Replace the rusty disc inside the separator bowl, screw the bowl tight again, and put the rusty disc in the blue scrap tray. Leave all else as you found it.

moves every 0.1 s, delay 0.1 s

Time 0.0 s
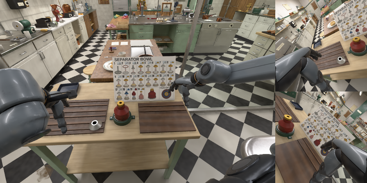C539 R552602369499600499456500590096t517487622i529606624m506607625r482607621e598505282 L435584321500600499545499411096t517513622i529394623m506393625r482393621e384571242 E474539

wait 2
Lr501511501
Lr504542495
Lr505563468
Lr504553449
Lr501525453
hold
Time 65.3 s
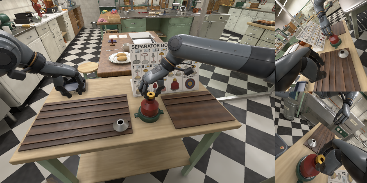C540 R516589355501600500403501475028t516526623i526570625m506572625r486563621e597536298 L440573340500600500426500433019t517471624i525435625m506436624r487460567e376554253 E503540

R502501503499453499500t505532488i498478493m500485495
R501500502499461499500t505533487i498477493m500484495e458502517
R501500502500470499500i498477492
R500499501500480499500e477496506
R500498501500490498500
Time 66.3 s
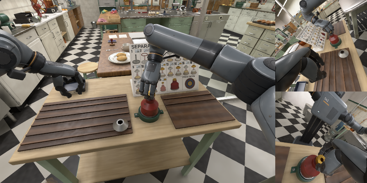C540 R516587355501600499460499408028t517526623i526569625m506572625r486563621e572539309 L440573340500600500426500433019t517471624i525435625m506436624r487460567e376554253 E503540

hold
Rt504529490i499482494m500488496
R500499500t505537485i498478492m500486495
R500495500t505539483i498477492m500485495
R500491500500501500500
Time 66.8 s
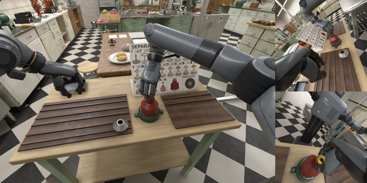C540 R516587355501600499460500408029t517525623i525568624m506571625r486563621e572538309 L440573340500600500426500433019t517471624i525435625m506436624r487460567e376554253 E503540

R500492500501505500500
R500497500501512500500
R500499500500522500500t507536485
R501500499500531500500t507534486i498478492e530496490
R502500499500535500500t506533487i498479493m500485495
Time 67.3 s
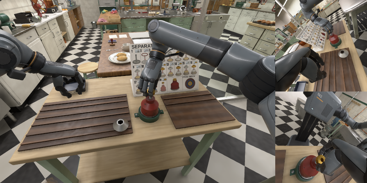C540 R516585356502600499443501418028t516526623i526569625m506572625r486563621e577537307 L440573340500600500426500433019t517471624i525435625m506436624r487460567e376554253 E503540

R501499499501535501500t505532488i498480493m500486495e533491485
R500499500501534501500t505531488
R500499500501533500500t505531489i498480494 L501500500
R500499500500534500500t505530489e525486480 L507501501
R500499500500535501500i498481494m500487496 L515501503
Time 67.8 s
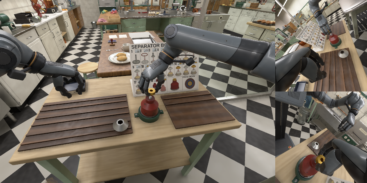C540 R516585356502600499405502468028t517525623i526569625m506571625r486563621e593533299 L440573340500600500426500433019t517471624i525435625m506436624r487460567e376554253 E503540

R500499499501528501500 L527502506
R502500499501520500500 L538504509
R508500501501513500500 L545505511
R514500501500509500500 L549506512501501499500
R525499501500510501500e514493483 L552505512
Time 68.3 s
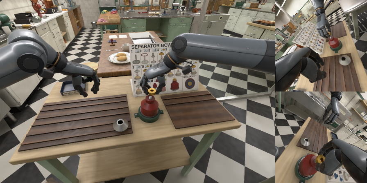C540 R518585356501600500401502514028t517526623i526569625m506572625r486563621e602527291 L456575344500600499426499432019t517471624i525435625m506436624r487460567e379552266 E503540

R537498502501513501500 L552505511
R544498502501516500500 L552505510
R546499502500517500500 L551505510
R546499502500518500500 L550506511501500499500
R545500503500518500500 L548506511
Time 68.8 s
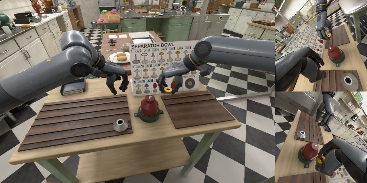C540 R537584357500600500408500540028t517526623i526569625m506572625r486563621e612525279 L483578350500600500426500433019t517471624i525435625m506435624r487460567e393561290 E503540

R541502503500517500500e513498476 L542506508
R536506502500517500500e510498479 L537507505
R531510501500518500500e509501481 L534508502
R528516501500518500500e508503484 L532510500501500499500
R522526502501518500500 L527509499
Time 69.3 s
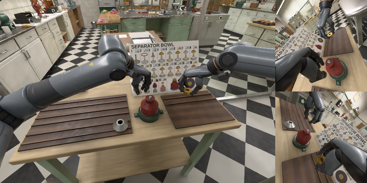C540 R558587359500600500427500568028t517526623i526569625m506572625r486563621e619525266 L505582355500600500426500433019t517471624i525435625m506435624r487460567e410564303 E503540

R515535501501517500500 L520507499
R507541500500517500500 L510504499
R502543500500517499500
R498537499501514500500
R498528499501510500500
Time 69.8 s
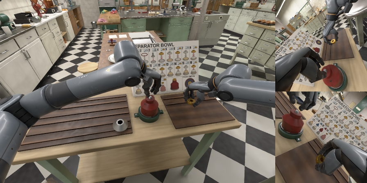C540 R566606360500600500453500588028t517526623i526569625m506572625r486563621e622530265 L514585355501600501426501433019t517471624i525435625m506435624r487460567e416566306 E503540

R499521499501505500500
R500515499 L501499500
R500508500
R500502500
hold
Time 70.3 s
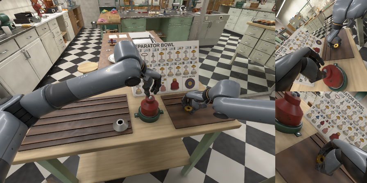C540 R566617359500600501462499592028t517525623i526569625m506571625r486563621e622534267 L515585355501600501426501433019t517471624i525435625m506435624r487460567e416566307 E503540

Rt503530489i498480493
hold
hold
L500500499
hold
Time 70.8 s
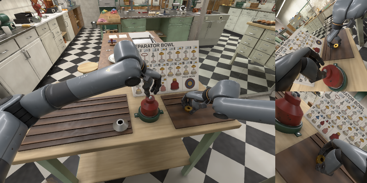C540 R566617359500600501462499592028t516525623i526569625m506572625r486563621e622535267 L515585355501600501426501433019t517471624i525435625m506435624r487460567e416566307 E503540

L499500499
hold
hold
hold
Rt502518495i499489497m500492498 L499505501
Rt500502500i500499500m500499500 L498509501
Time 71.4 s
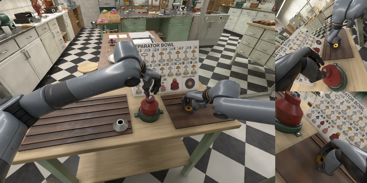C540 R566617359500600501462499592028t516525623i526569624m506572625r486563621e622535267 L514585354501600501426501433019t517471624i525435625m506435624r487460567e416566306 E503540

Rt500499500i500501500m500501500r500501500 L498509501
Rt500499500i500502500m500502500r500502500 L499507501
Rt500499500i500502500m500502500r500503500 L499506501
R500501500t500498500i500502500m500503500r500504500 L500506500
R500503500t501491500i501508500m500508500r499512500 L500505500
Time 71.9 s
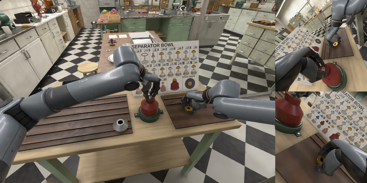C540 R566617359500600501462499592033t516523623i526571625m506574625r486565621e622535267 L514590355501600501426501433019t517471624i525435625m506435624r487460567e415568305 E503540

R500504500t501486500i501511500m500512499r499512500 L500505500
R500505500t501485500i501508500m500512499r499512500
Rt501486500i500503500m500508499
Rt501489500m500499500
R501504499500501500500m500495500
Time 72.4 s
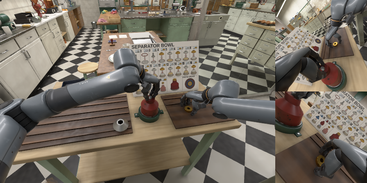C540 R565617360500600501462499592054t517513623i527581625m506587624r484580621e622535268 L514591355502600501426502433019t517471624i525435625m506435624r487460567e415569305 E503540

Rt500498500m500500501
Rt500511500i500496500m500501500
R501503499t501521498i499491499m500499499 L500503500t500502500i500498500m500498500
R501496500t501528496i499487498m500495499e499495499 L500501500t500508500i501491500m500492501
R500487501t501522497 L499499501t500513500i502484499m500487500
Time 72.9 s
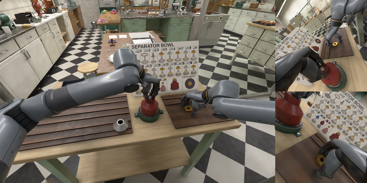C540 R566617359500600501462499593052t517513623i526578625m506585624r484581621e622535268 L514591355502600501426502433019t517471624i525435625m506435624r487460567e415569306 E503540

R500477501t499487502i501508501m500498501 L498498501t500516500i502477499m500483500
R500471500t500481502i501509501 Li501485500m500484500
R499480499t500480502i501510501 Li500496501m500492500
Rt500493500i500503500 Lm500499500
R500500501t500500499 Li500504500
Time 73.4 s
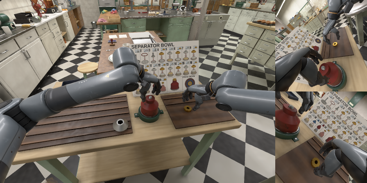C540 R566607359500600501462499593053t517512624i527582625m506581625r484581621e622531264 L513590355501600501426502433057t517488624i527413625m506415625r487460567e415568305 E503540

Rt500503500i500498500 Lt500501500
hold
hold
R500496499 L500503499
R500491500 L500509500
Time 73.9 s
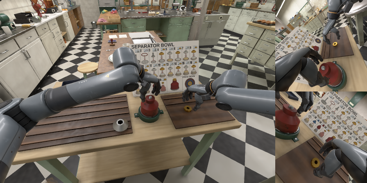C540 R566607359500600501462499593052t517512624i527581625m506581625r484581621e622530264 L513590355501600501426501433056t516489624i527417625m506417625r487460567e415568305 E503540

R500483500 L500512500
R500477500 L500511500
R500473499 L500508499
R499472499
R499477500
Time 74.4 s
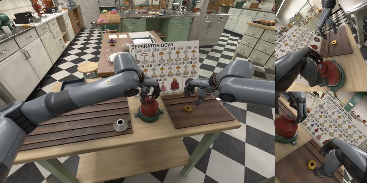C540 R566597359500600501462499593052t517512624i527581625m506581625r484581621e622528261 L513595355501600501426501433056t516490624i527417625m506417625r487460567e414571304 E503540

R500483500
R500490500
L500500500
hold
hold
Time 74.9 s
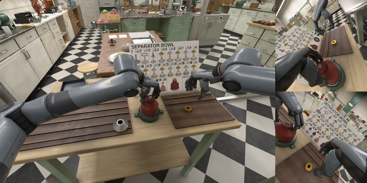C540 R565589359500600501462499593052t517512624i527581625m506581625r484581621e622526260 L513595355501600501426501433056t516490624i527417625m506417625r487460567e414571304 E503540

Rt500496500i500504500m500504500r500504500 Lt500497500i500504500m500504500
Rt500490500i501510500m500510500r499510500 L500500500t500496500i500505500m500505500
Rt500485500i501514500m500515500r499515500 Li500505500m500505500
Lt500496500i500505500m500505500
L500500500t500496500i500500501m500505500
Lt500496500i500499500m500501500
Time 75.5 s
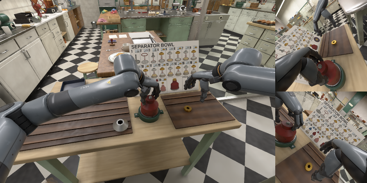C540 R565589359500600501462499593080t517498624i528595625m506595625r483595621e622526260 L513595355501600501426501433046t517485624i526422625m506423625r487460567e414571304 E503540

Lt500496500i500499500m500499500
Lt500496500
Lt500495500
Lt500495500
Lt500495500
Lt500496500
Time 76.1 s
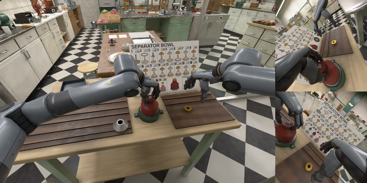C540 R565589359500600501462499593082t517497624i528595625m506596625r483596621e622526260 L513596355501600501426501433039t517478624i526421625m506422625r487460567e414571304 E503540

Lt500498499i500502499m500502499
Lt502483495i499510498m500510497r500500498
Lt504468488i499518497m500517495r500500497
Lt505461483i498521496m500521493
Lr500500497
Lt505462483i498521495m500521493r500500497
hold
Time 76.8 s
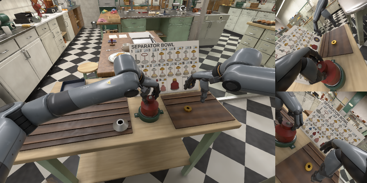C540 R565589359500600501462499593082t517497624i528595625m506596625r483596621e622526260 L513596355501600501426502433034t516474623i526423624m506424624r487460563e414571304 E503540

Lr500500497
L500499500
L500496500
L500490500t506462483r500499497
L500480500500498500500
R500497499 L500469499500497500500
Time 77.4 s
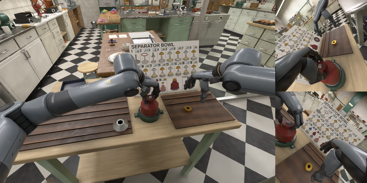C540 R565589359500600501462499593082t517497624i528595625m506596625r483596621e622526260 L513594355501600501426501433033t516473623i526423624m506424624r487459559e414570304 E503540

R498490499 L500456499500496500500
R491484499 L495450502501495500500i498522495r500498499
R474485497 L482455508501494500500
R458490496e491492517 L468469515500494500500
R449495496e487491523 L457483520500494500500
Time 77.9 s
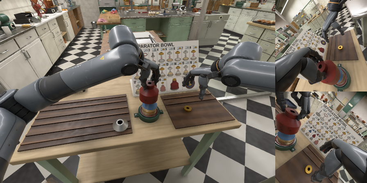C540 R560584359500600501462499593082t517497624i528595625m506596625r483596621e621525262 L510574357501600501432501427033t516473623i526423624m506424624r486457556e415561307 E503540

R446498496 L451495523500495500500
R445500495 L450499524500495500500
R447500495 L452499523500495500500e476497483
R450500495 L452500522500495500500
R455499495e479495525 L453504522500494500500
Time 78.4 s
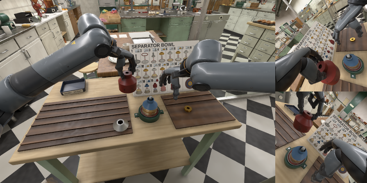C540 R532583356500600501463499593082t517497624i528595625m506596625r483596621e612521276 L484570368501600501440501420033t516473623i526423624m506424624r486457556e403559299 E503540

R467499497e483495518 L458517519500493500500
R479499498e489497511 L466530516500493500500
R491500498500499501500e495499504 L482541509500494500500
L494545503501495501500
L501540499501496501500t507462483
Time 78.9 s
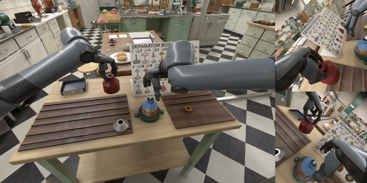C540 R516583354500600501462499593082t517497624i528595625m506596625r483596621e604520285 L464583377501600501450501414033t516473623i526423624m506424624r486457556e396563291 E503540

L501530499500497500500
L501520499
L501512499
L501504499
hold
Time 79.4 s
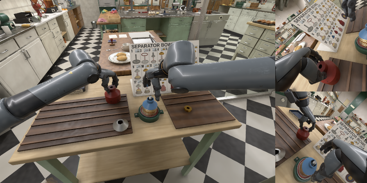C540 R516583354499600501462499592082t517497624i528595625m506596625r483596621e604520285 L464599378501600501453501411033t517474623i526423624m506424624r486457556e395569289 E503540

L500500499
hold
Rt500501500m500504500r500495500
hold
hold
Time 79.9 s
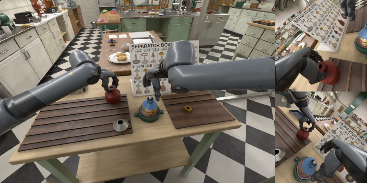C540 R516583354499600501462499592083t517497624i528595625m506598625r483594621e604520285 L464599378501600501453502411033t517474623i526423624m506424624r486457556e395570289 E503540

hold
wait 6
R499508500499500502500 L500502500t504474491i499514497m500514496
R497518500498500503500 Lt501494499i500503500m500503500
R496528499497500505500 Lt500501500i500499500m500499500
R496534499497501507500 L500500500t500501500i500499500m500499500
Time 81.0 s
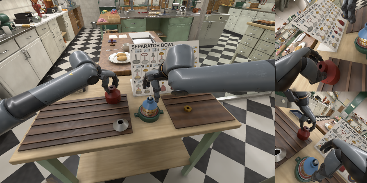C540 R515586354497600499462499592083t517498624i528595625m506600625r483591621e604522286 L464599378501600502453502412034t517474623i526423624m506424624r486457556e395570289 E503540

R497532500498501505500 L500494500500502500500t500501500i500498500m500498500
R498524500499500502500 L500486499500504500500t500502500i500498500m500498500
R499520499 L500474496500507500500t500509500i501494500m500493500r500501502
R500519499500500501500e499508504 L499469490500510500500t500517500i501489500m500489500r500501505
R501518500 L500477475500513500500t500520500i501485500m500484500r500501505
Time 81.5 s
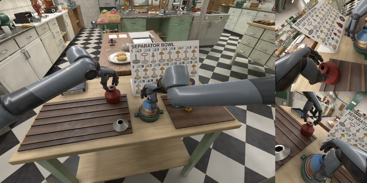C540 R513602354490599496462500593083t517498624i528595625m506600625r483591621e605530289 L464593377501600501448502414042t517478623i527419625m506420625r486457557e394567289 E503540

R500515500 L499490461500514500500t500518500i501487500m500485500r500501505
R500509499 L499498457499513500500m500491500r500501505
R499503499 L499500459499511500500i500498500m500498500r500501504e482490476
L500500469499508500500i500502500m500503500r500501504
L500501480499505500500m500503500
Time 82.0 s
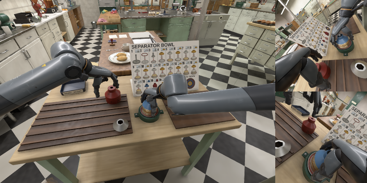C540 R514608354490599496462500593083t517498624i528595625m506600625r483591621e605533291 L464587359501600502430502429082t517501624i528402625m506402625r487459565e386562279 E503540

L500501490499503500500i500502500
hold
hold
hold
Rt500503500i500498500r500495500
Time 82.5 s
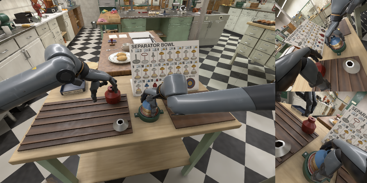C540 R513608354490599496462500593083t517498624i528595625m506600625r483591621e605533291 L464587353501600501426501433080t517502624i528405625m506405625r487460567e384560276 E503540

Rt502512502i499495501
Rt501509502
Rt501510501i499495501r500495500
Rt501511501i499495501r500495500
Rt502511500i499495500r500495500
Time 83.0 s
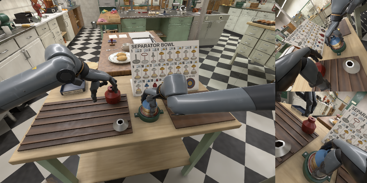C540 R513608354490599496462500593071t518508626i527589626m506600625r484585621e605533291 L464587353501600501426501433080t517502624i528405625m506405625r487460567e384560276 E503540

Ri499495500r500495500
Rt501508500i499495500
Rt499508500i500495500
hold
Rt499508500
hold
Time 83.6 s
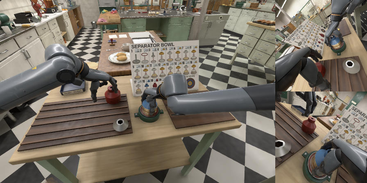C540 R513608354490599496462500593067t519510626i527586626m506600625r484583621e605533291 L464587353501600501426501433080t517502624i528405625m506405625r487460567e384560276 E503540

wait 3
R500497500
R501493500
R500491501
R500490500
R500489500
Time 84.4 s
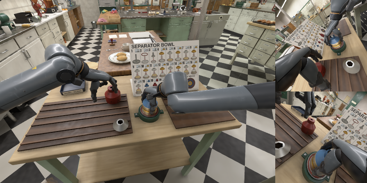C540 R513606354490599496462500593067t519510626i527586626m506600625r484583621e605532290 L464587353501600501426501433080t517502624i528405625m506405625r487460567e384560276 E503540

R500490500
R500491500
R500492500
R500494500
hold
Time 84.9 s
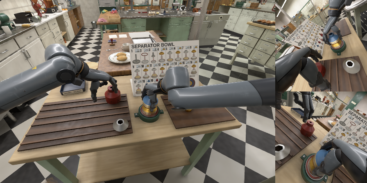C540 R513601354489599496462500593067t519510626i527586626m506600625r484583621e605530289 L464587353501600501426501433080t517502624i528405625m506405625r487460567e384560276 E503540

hold
hold
R499501499
R498503498
R499505498
R500507499
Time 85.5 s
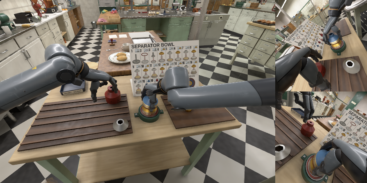C540 R513602354489599496462500593066t519510626i527585626m506600625r484583621e605530289 L464587353501600501426501433080t517502624i528405625m506405625r487460567e384560276 E503540

R500508499
R500508499
R500507500e497501503
R500506500
R500503499
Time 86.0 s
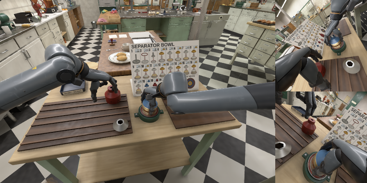C540 R513607353490599495462500593066t519510626i527585626m506600625r484584621e604532290 L464587353501600501426501433080t517502624i528405625m506405625r487460567e384560275 E503540

hold
hold
Rt499492499i500504500r500505500
R500500500t499491499i501505500
Rt499491499i501505500r500505500
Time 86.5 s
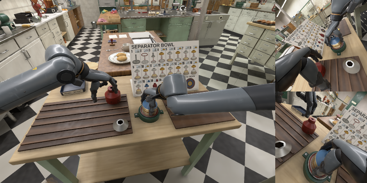C540 R513608353490599496462500593067t519510626i527586626m506600625r484584621e604533291 L464587353501600501426501433080t517502624i528405625m506405625r487460567e384560276 E503540

R500501500t499492499i501505500r500505500
Rt499494499i500504500
Rt500497499i500502499
Rt500499499i500502499
Ri500502499
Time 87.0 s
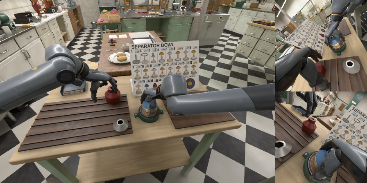C540 R513608353490599496462500593082t518498624i528593626m506600625r483592621e604533291 L464587353501600501426501433080t517502624i528405625m506405625r487460567e384560276 E503540

hold
hold
R501499501
R502499501
R502499501
hold
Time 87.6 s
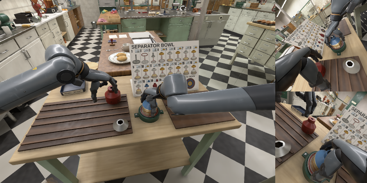C540 R513608354490599496462500593083t518498623i528595625m506600625r483592621e605533291 L464587353501600501426501433080t517502624i528405625m506405625r487460567e384560276 E503540

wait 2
Rt501510501i499495501r500495500
Rt501509502
Rt501509502i499495501r500495500
Rt501510501i499495501r500495500
Rt501510501i499495501r500495500
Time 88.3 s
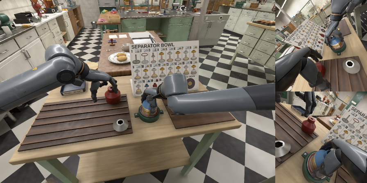C540 R514608354490599496462500593073t519506625i527590626m506600625r484587621e605533291 L464587353501600501426501433080t517502624i528405625m506405625r487460567e384560276 E503540

Rt501511500i499495500r500495500
Rt501510500i499495500r500495500
Rt501511500
hold
Rt500510500
hold
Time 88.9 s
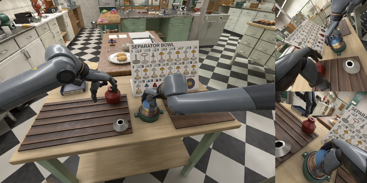C540 R514608354490599496462500593067t520510626i527587626m506600625r484583621e605533291 L464587353501600501426501433080t517502624i528405625m506405625r487460567e384560276 E503540

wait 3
R500497500
R500494500
R500491500
R500490500
R500490500
R500490500
